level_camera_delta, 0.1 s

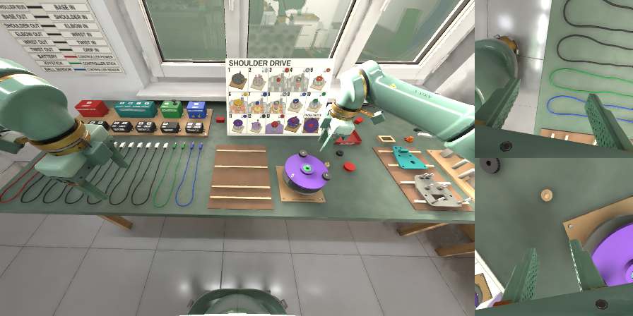R 292 389 373, -1 100 -1, -17 -2 -99, 38. L -298 324 198, 0 100 0, 9 0 100, 77. Base. Head 0 51. Camera 496, 0 78 63, 100 0 0

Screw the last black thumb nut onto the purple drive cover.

R541516515501453501500 L500500500 B500500500
